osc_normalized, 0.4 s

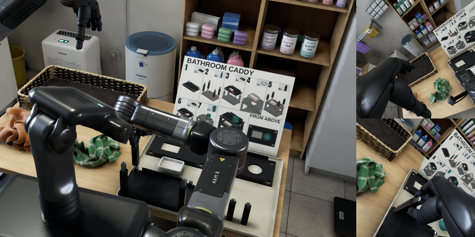R 537 41 150, 0 -1 -100, 100 -7 0, 5, tips 15 32 124, 16 59 125, 7 45 63, -10 42 56, -22 42 51. L 490 156 524, 0 0 -100, -100 0 0, 96, tips 15 12 123, 21 -106 124, 4 -106 125, -13 -107 122, -28 -104 102. Base. Camera -421 -273 996, 79 15 -59, 23 -97 6

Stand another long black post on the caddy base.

[-0.001, -0.003, -0.006, 0.000, 0.000, 0.000, 1.00, 0.000, 0.000, 0.000, 0.000, 0.000, 0.000, 0.000, 0.000, 0.000, 0.000, 0.000, 0.000, 0.000, 0.000, 0.000, -0.001, -0.007, 0.001, 0.000, 0.000, 0.000, -1.00, 0.000, 0.000, 0.000, 0.000, 0.000, 0.000, 0.000, 0.000, 0.000, 0.000, 0.000, 0.000, 0.000, 0.000, 0.000, 0.000, 0.000, 0.000]
